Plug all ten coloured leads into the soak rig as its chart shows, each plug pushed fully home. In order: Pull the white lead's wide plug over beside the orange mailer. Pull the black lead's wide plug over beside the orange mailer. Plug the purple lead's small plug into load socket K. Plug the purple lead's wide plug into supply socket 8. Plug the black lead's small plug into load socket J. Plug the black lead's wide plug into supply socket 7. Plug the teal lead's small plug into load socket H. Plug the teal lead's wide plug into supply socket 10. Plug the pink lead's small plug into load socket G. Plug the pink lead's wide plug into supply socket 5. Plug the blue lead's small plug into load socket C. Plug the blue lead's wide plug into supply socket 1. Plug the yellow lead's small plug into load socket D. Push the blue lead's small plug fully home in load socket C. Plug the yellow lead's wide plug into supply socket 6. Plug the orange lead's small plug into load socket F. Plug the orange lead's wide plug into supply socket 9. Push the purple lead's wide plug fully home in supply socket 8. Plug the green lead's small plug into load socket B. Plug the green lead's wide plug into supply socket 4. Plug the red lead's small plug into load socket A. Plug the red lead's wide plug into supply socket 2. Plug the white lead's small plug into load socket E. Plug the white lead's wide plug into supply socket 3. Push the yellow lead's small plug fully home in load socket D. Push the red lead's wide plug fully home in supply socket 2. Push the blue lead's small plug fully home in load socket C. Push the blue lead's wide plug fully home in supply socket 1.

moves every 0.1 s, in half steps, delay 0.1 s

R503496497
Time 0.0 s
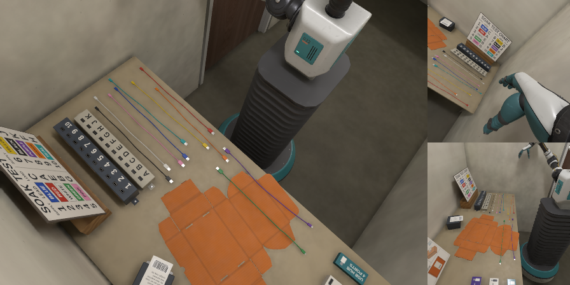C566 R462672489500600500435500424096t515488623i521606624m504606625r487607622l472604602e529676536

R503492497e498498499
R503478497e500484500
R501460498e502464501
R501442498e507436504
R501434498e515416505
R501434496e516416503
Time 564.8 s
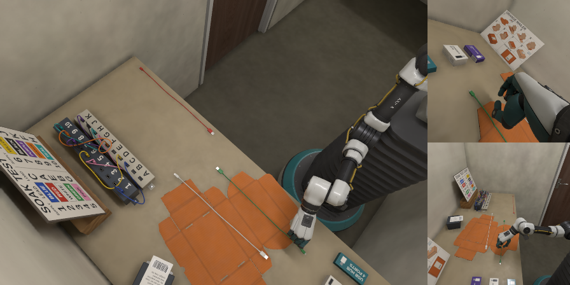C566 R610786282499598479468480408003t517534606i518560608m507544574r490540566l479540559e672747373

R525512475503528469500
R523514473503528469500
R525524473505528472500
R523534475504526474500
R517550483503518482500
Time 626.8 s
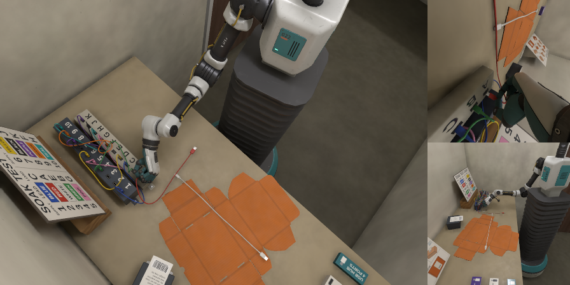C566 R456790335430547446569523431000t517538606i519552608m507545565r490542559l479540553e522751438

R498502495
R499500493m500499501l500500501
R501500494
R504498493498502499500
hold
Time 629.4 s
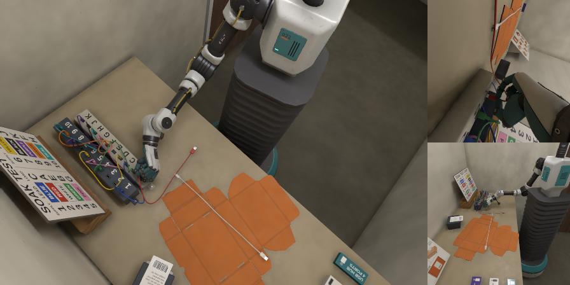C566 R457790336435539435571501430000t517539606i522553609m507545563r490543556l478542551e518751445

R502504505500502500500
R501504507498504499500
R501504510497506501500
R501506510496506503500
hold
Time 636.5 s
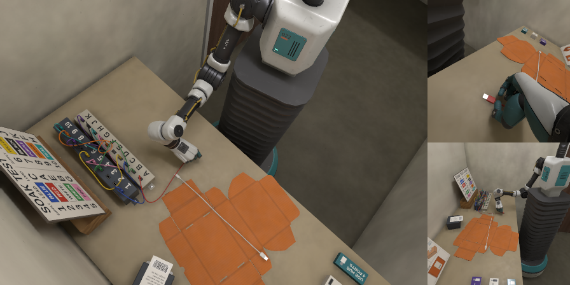C566 R508802370513597521584500446004t518534606i518561607m506543574r490540566l479539560e525751434

R499518497499500502500
R501518498
R503514499
R503512499
R503510499
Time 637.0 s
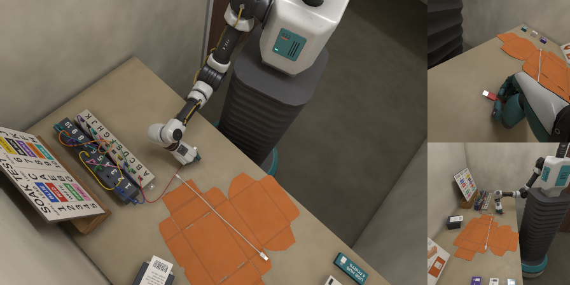C566 R507806370513597520584500445004t518534606i518561607m506543574r490540566l479539560e526751433

R502508501
R502504501
Rt499500501
Ri499500501
Rt499504501i500496501
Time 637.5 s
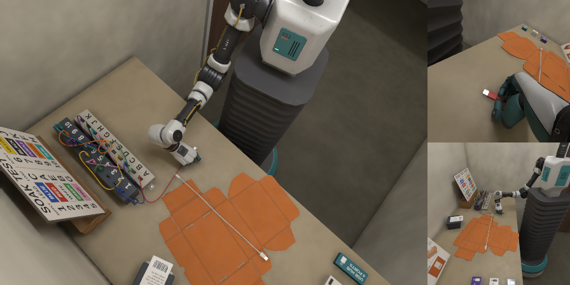C566 R507808369513597519584500445003t518534605i518561607m506543574r490540566l479539560e526751432

hold
Ri501496501
Rt500502501i500496501
Ri500496501
Ri500496500
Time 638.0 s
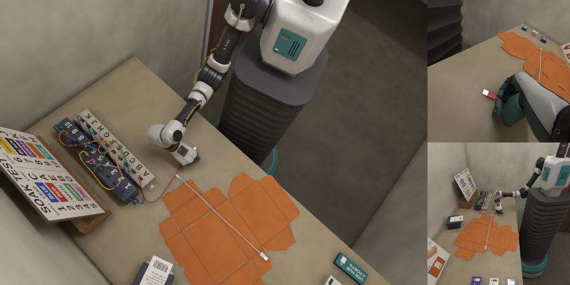C566 R507808369513597519584500445000t518538606i519555608m506543574r490540566l479539560e526751432

Rt500502501i501495500
Rt500499500i500499500
Rt500502499i500497499m500500499r500500499l500500499
Rt500503498i500496498m500500497r500500497l500500497
hold
R501498503m500500497r500500497
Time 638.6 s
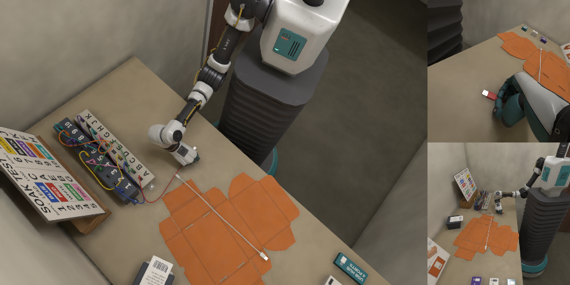C566 R507808369513597519584500445000t518538606i519553607m506543573r490540565l479539559e526751432

R501490503m500500497r500501498l500501498
R501482503
R502474501m500500497r500501498l500501498
R504466502m500500497r500501498l500501498
R504458502t500503499i501497499
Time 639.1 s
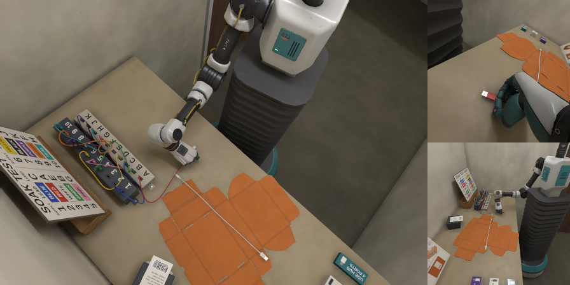C566 R507805369513597520584500445000t518538606i519553608m506544569r490541561l478540555e526751433

R504448502
R502444501
R502450501i500497498
R502462501
R503478499
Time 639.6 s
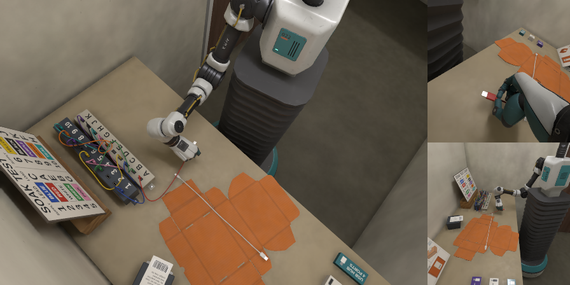C566 R507795370513597520584500445000t518538606i519553608m506543566r490541560l478541554e525751435

hold
hold
hold
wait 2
R488476489489502508500t500504498i501496498m500501500r500501499
R474452477481502515500m500501499l501500499
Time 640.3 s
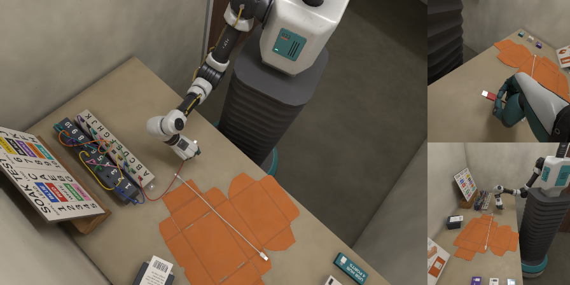C566 R507792370513597520584500445000t518538606i519553608m506543566r490541560l478541554e524751434

R462430466471500521500r500501498
R462424466467500523500m500500499
R458428464464500524500m500500499l500500499
R455436465465500522500
R450446462464498521500t500505498
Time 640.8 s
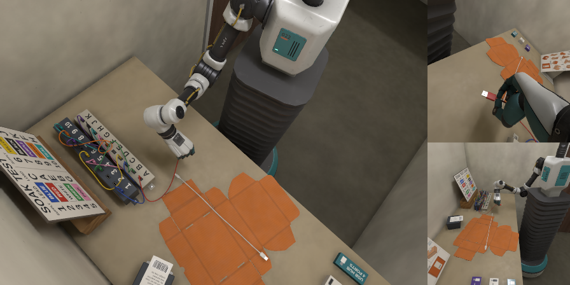C566 R499779362498600498583501445000t518538606i519553608m506544565r490542558l479541553e520750436

R444454461464498521500
R435464460464498521500
R428468461464500521500
R424470464465500522500
R420468466466500525500
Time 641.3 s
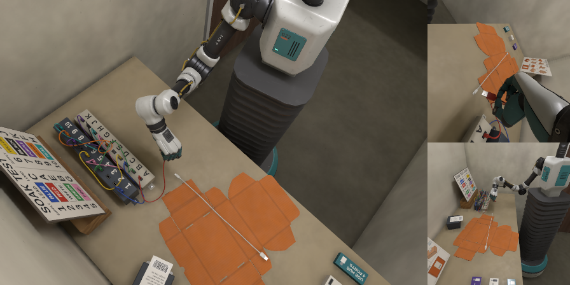C566 R484769352482594470584499446000t518538607i519553609m506544565r490542558l479541552e511747439

R420466468466500525500m500500501l500500501
R415466468465502527500r500500501
R410472465465502527500m500500502
R404482459468502526500r500499502l501499501
R399498455472500523500m500500502l501499501
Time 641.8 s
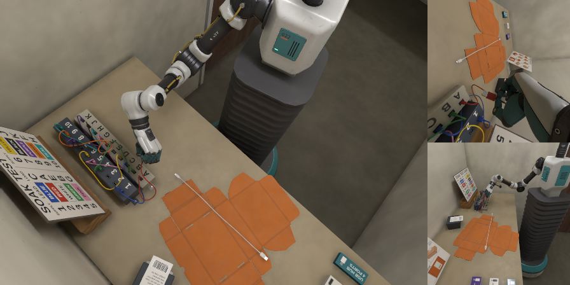C566 R463761343464577447584501445000t518538607i519553609m506544566r490542558l478541553e502742442

R400512450475502521500l500499501
R408530451479502518500l500500501
R422542456482502513500r500500501
R444552465488502509500
R466558475493502505500
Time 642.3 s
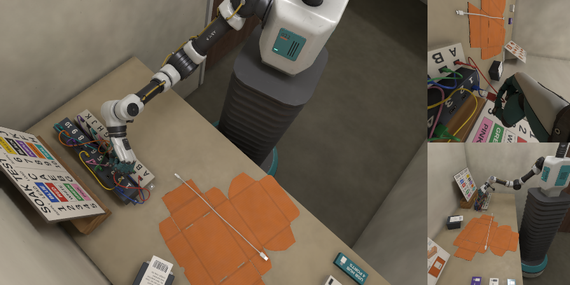C566 R440765331454559434583503444000t518538607i519553609m506544568r490541560l479540555e496735432

R489556483
R499546488499500502500
R503526495
hold
Rm500500499r499500499l500500499
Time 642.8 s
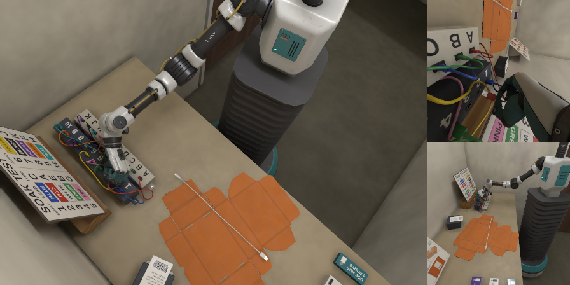C566 R434777327452556433582503443000t518538607i519553609m506544568r490541561l479540555e495731424

Rm500500498r499501498
Rl500501498
Rm500500498r500501498
hold
R503500499498508504500
R504504497496520507500r500500499
R504508497495524509500
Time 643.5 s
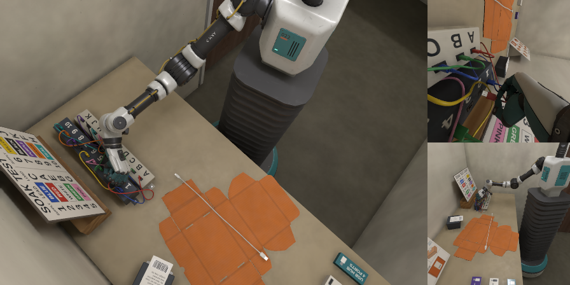C566 R434777327451555433582504443000t518538607i519553609m506544565r490542558l478541553e495731424

R502504496
R499500493496506503500
R498500492
R499500493
R503500495499500502500
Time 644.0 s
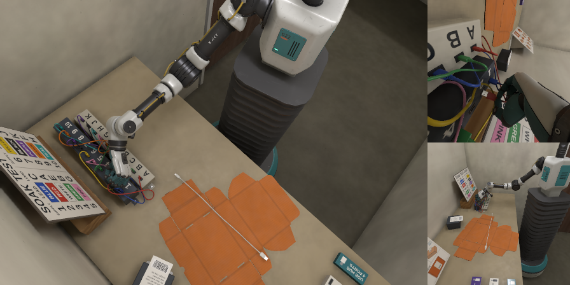C566 R434779325442552437575505434000t518538607i519553609m506544565r490542558l478541553e499735424

R505500498498500504500
hold
hold
Rm500500501r500500501l501500501
Rm500500502l501499501
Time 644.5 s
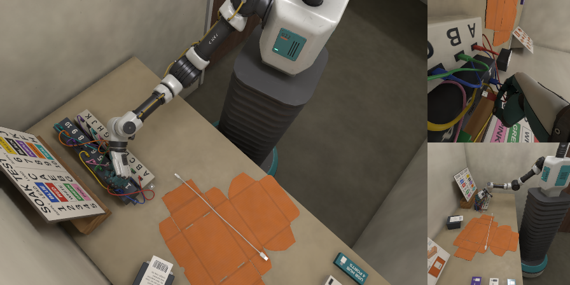C566 R434779325441550437575505434000t518538607i519553609m506544565r490542558l478541553e499735424

Rr500499502l501499502
Rm500500502
hold
R506498501496500503500r500500501
R508498502493498508500m500500501
R512498504490496510500
R511498506489494512500t500505497i501495497
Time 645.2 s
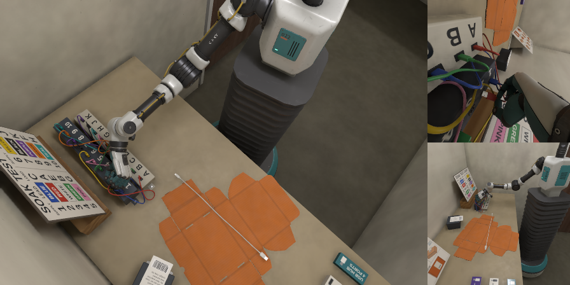C566 R434779325440548436575505434000t518538607i519553609m506544568r490541560l479540555e500735425

R509498505491496509500t500506497i501494496m500500499r500500499
Rl500500499
Rt501507496i501493495m500500498r500501498l500501499
Rt501508496m500500498l500501498
Ri502492495m500500498r500501498
Rt501509495m500500498
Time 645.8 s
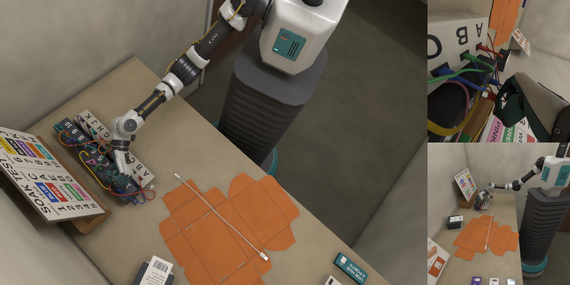C566 R435779325440541432576505436000t517538606i519553608m507544566r490542559l478541553e500737427

Ri501491495m500501498r500501498l500501499
Rm500501498l500501499
Rt501508496i497494496
Rt502505498i496498498
Rm500499501r500499500l500499500
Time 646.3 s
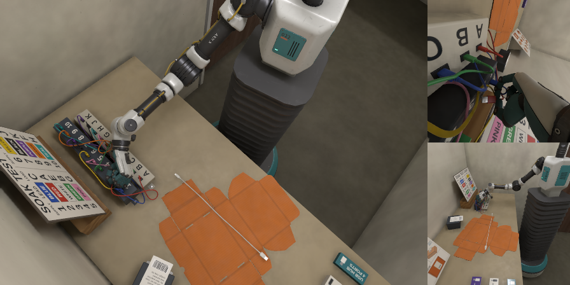C566 R435779325440541432577505436000t516539606i523550608m507545563r490543557l478542552e500737427

Ri500496497
R502492501
R504490502
R503484504
R503482506
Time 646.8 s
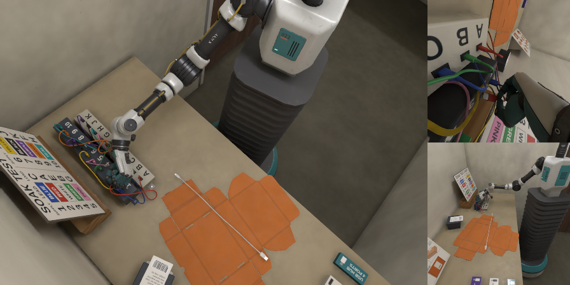C566 R435779325440541431577505436000t514539606i519552608m507544564r490542557l478541552e500737428

R503484506
R503490506
hold
hold
hold
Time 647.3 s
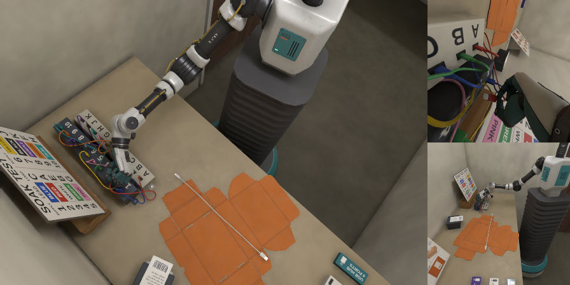C566 R435777326440541432577505436000t514539606i519552608m507544564r490542557l478541552e500738429

R510468507500498500500
R518442517501498498500t504504498r499500501l501500501
R542428527505498496500m500500501
R568438534509498491500
R591450538512500486500t504505498i501495497
R600460542514502483500t504506498m500501499r500500499l500500499
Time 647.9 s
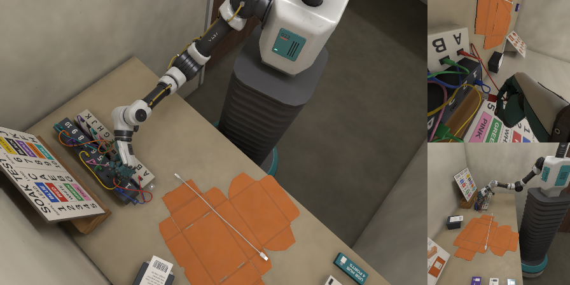C566 R442767330442545432578505437000t514539606i519552608m507544565r490542558l478541553e502741438

R605472550519506478500t504506497i501494496r500501499
R602484555520508475500t504507497r500501498
R595500556522510471500t504505498i501495497r500501499
R586516551523510469500m500499501r500500501l501500501
R578528544526510469500m500499502r500499502
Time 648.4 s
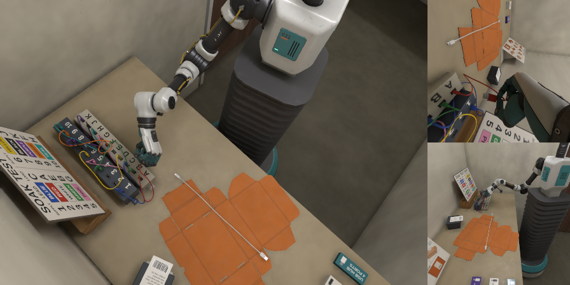C566 R464762342448563442575501434000t514539606i519552608m507545564r490543556l478541552e511748449

R572536539526510469500r500499502l501500502
R569540537526510469500
R566540538528510470500m500500501
R565540540528510470500t504504499i501496498
R562544540528510470500
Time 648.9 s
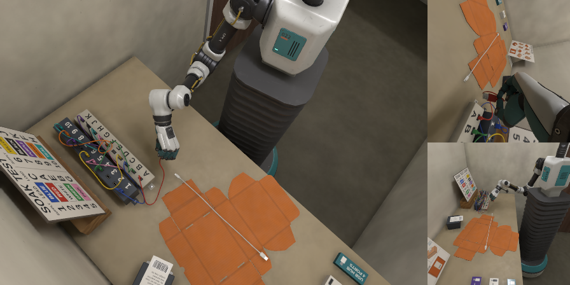C566 R482771353463584461569497428000t514539606i519552608m507544566r490542559l479541553e521752452

R560552541528510470500
R558562540527510471500
R553570537526510473500
R550578534525508475500r500500501
R541572529520506479500
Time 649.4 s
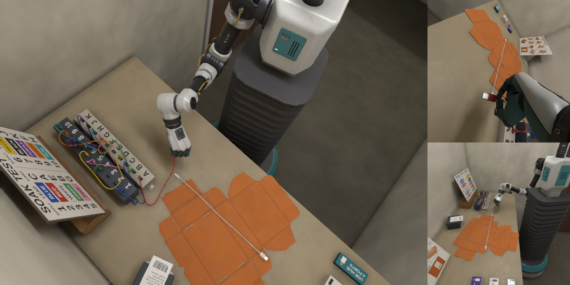C566 R496785364482597483562498421000t514539607i519552609m507544566r490542559l479541553e529755453

R536564526517506482500
R529550522512504486500
R524540515508504489500
R512532504506502494500
R499528493
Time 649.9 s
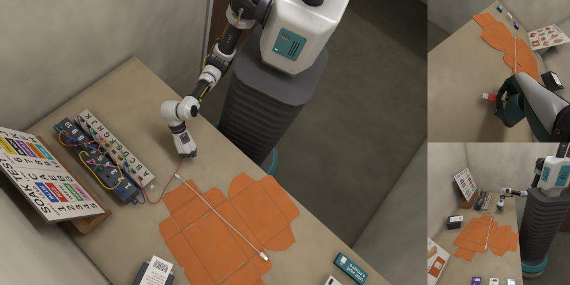C566 R504800370496600496558499419000t514539607i519552609m507544566r490542560l479541554e534756455

R491522486
R491518484
R495510488
R498506495
hold
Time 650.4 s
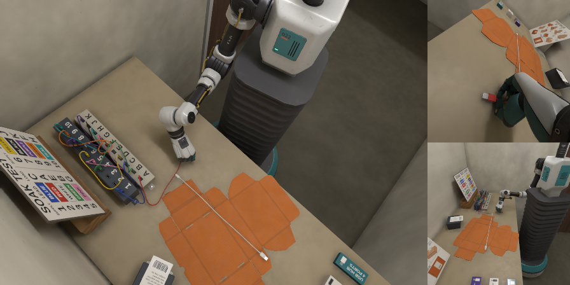C566 R503806368497600498558500418000t514539607i519552609m507544566r490542560l479541554e533756451

hold
hold
R501500498
R501502498m500500501
Rt503501499i500499498m500500502r500499501l501500501
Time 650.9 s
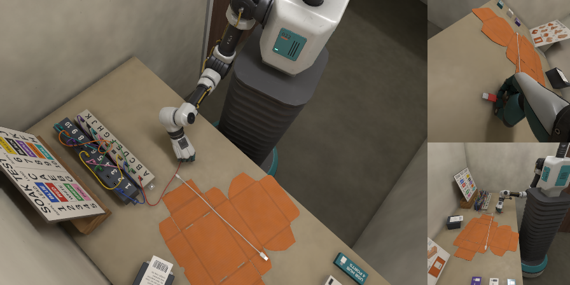C566 R503806368497600498558500418000t514539607i519552609m507544566r490542560l479541554e533756451

Rt503497500i499504499m500500505r500500502l500500503
Rt503495500i499508499m500500506r500498506l501498505
Rt502495500i499508500m500500502r500499505
R501498498i499505500m500500502r500498503l500499503
Rt500498500m499500502r500500501
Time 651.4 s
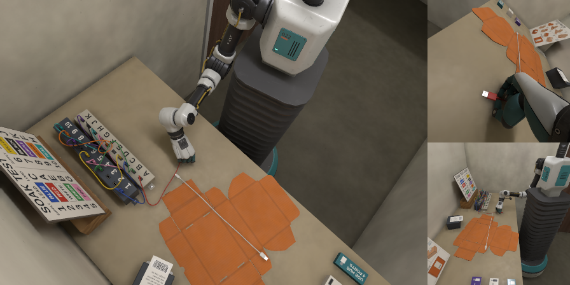C566 R503807368497600498558500418002t518535606i518560608m507544572r490540565l479539559e533756451

Rr500500501l500500501
R503496499
R503492499m500500501
R503486499
R502480501
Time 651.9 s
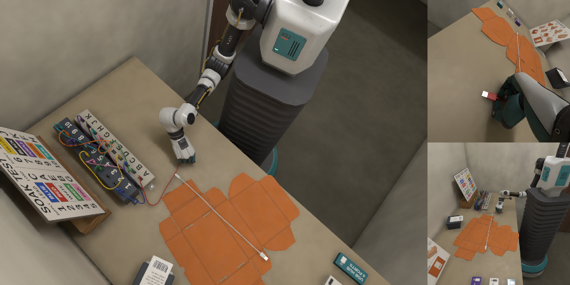C566 R503806367497600498558500418004t518533606i518561608m506543574r490540566l479539560e533756451

R500476500501498498500
R500478500508490493500
R501482498515478485500
R501488498519472481500
R500490500520468479500
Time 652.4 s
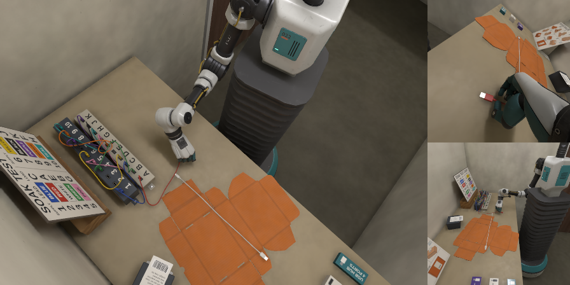C566 R503802368503600503565501424004t518533606i518561608m506543574r490540566l479539560e530755448

R500488500520470479500
R500488500520470479500
R502490501512480486500
hold
hold
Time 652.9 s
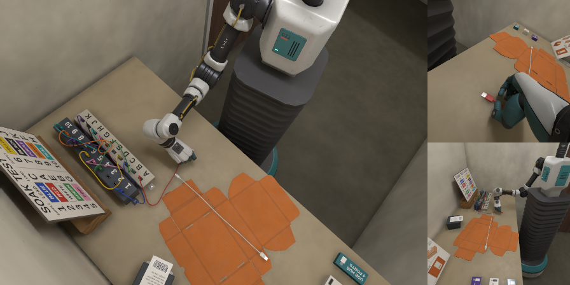C566 R503800368515597519579500439004t518533606i518561608m506543574r490540566l479539560e522751435

hold
R503504499502508501500
R503514499502514501500
R505520498502518501500
R504520500500516500500
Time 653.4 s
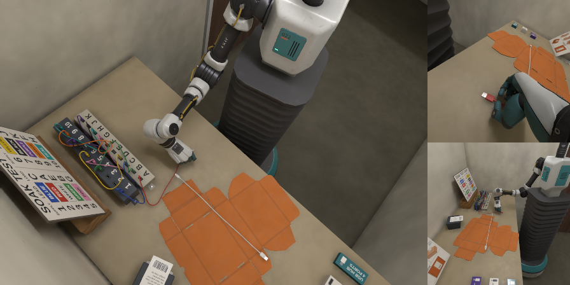C566 R503802368516597519576500435004t518533606i518561608m506543574r490540566l479539560e522751435

R504518500500512500500
R503518499
R503516499
R503512499
R502508501
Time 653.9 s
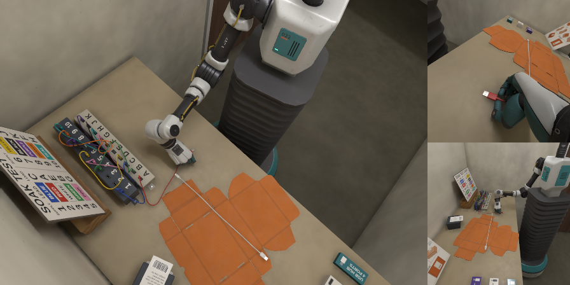C566 R504807368517597518571500430004t518533606i518561608m506543574r490540566l479539560e523751437

R502506501
hold
hold
hold
Rt500504501i501496501
hold
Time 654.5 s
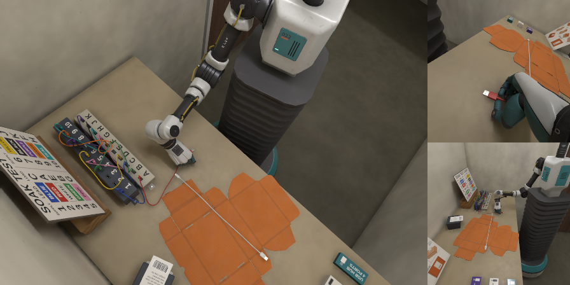C566 R504808368517597517572500430004t518533606i518561607m506543574r490540566l479539560e523751436

Ri500496501
Rt499502500i500495500
Ri500495500
Ri500495500
Rt500498500i500499500
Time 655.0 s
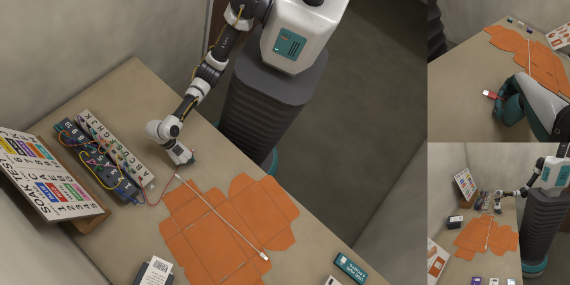C566 R504808368517597517572500430000t518537606i519554608m506543574r490540566l479539560e523751436

Rt500501499i501497499m500500499r500500499l500500499
Rt500505498i501495498m500500497r500500497l500500497
Ri501494497l501500497
R504500502t500505498m500500497r500500497
R504494502t500505498m500500497r500500497l501501497
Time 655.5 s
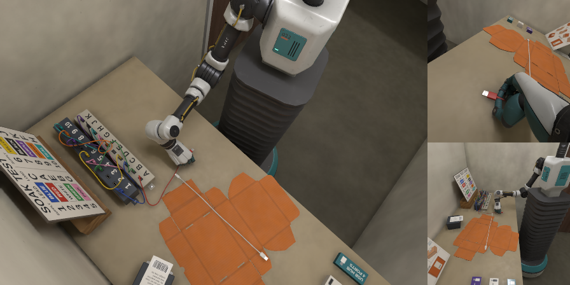C566 R504808368517597517572500430000t518538605i519553607m506544571r490540563l479539557e523751436

R504486502m500500497
R502478501t500504498i501496498m500500497r500500497
R502468501t500502499i501498499m500500497r500500497l500500498
R502460501m500500497r500501498
R503452499t500502500m500501498l500501499
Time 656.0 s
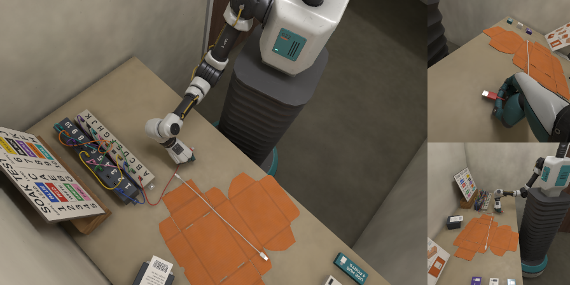C566 R504804368517597518572500430000t518538605i520553607m506544567r490540559l479540554e523752437

R502446501i500498499r500502500
R503448499m500500501
R503456499
R503470499
hold
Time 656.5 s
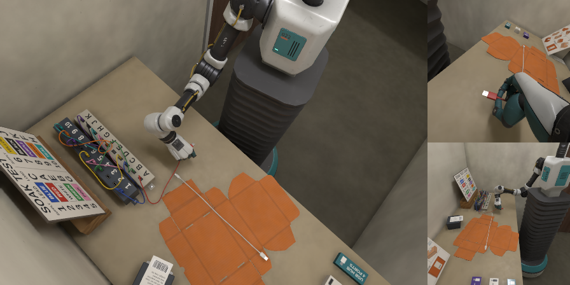C566 R504793368517597518572500430000t518538606i519553608m506544566r490542559l479541553e522751439

hold
hold
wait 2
R500512500
R501528498
R503546499
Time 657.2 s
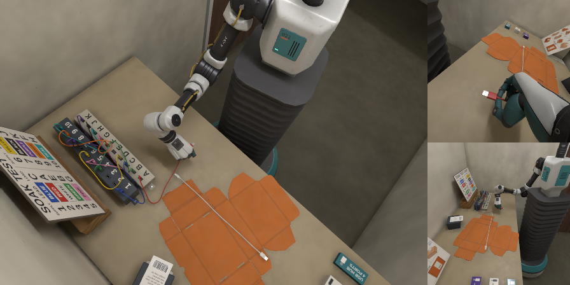C566 R504794368517597518572500430000t518538606i519553608m506544566r490542559l479541553e521751439

R503552499
R502550501
R502540501
R502528501
R502520501t500502499l500500501
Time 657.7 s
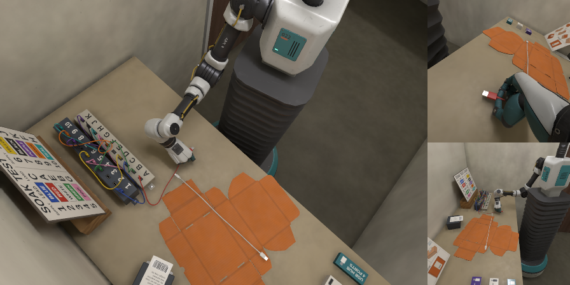C566 R504805368517597518572500430000t518538606i519553608m506544566r490542559l479541553e523751437

Rt500501499i500500499m500500502r500499502
R503502499t500498500i499504500m500500505r500499505l500500502
Rt500496500i499507500m500500503r499500504l501498504
Rt500496501m500500502r499500503
Rm500500502r500500502l500498503
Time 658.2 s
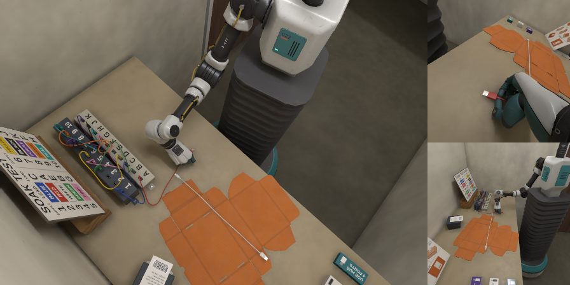C566 R504807368517597518572500430001t518535606i519558607m506544570r490541563l479540557e523751437

R502496501l500500502
R502490501m500500502r500500502
R502482501m500500502r500499501l500500501
R502472501m500500502r500499501
R502468501
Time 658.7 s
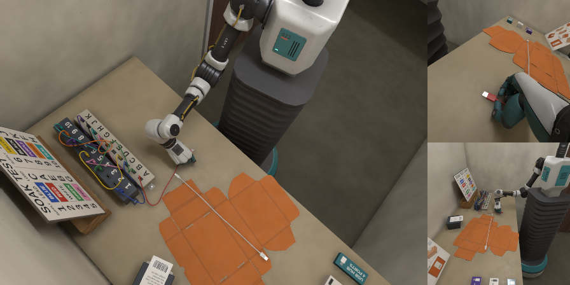C566 R504805368517597518572500430004t518533607i518561608m506543573r490540566l479539559e523751437

R502470501
R503476499
hold
hold
hold
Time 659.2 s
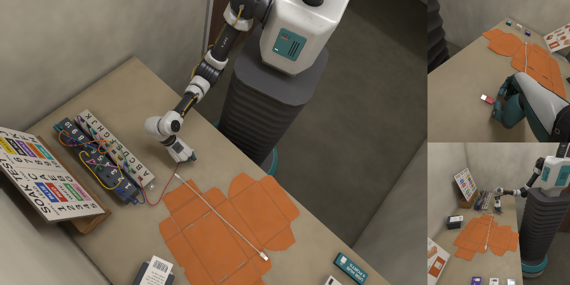C566 R504800368517597518572500430004t518533607i518561608m506543574r490540566l479539559e523752438

hold
R502496501
R501502503500502500500
R498516504500506500500
R498524504500508500500
R498524504
R500518500
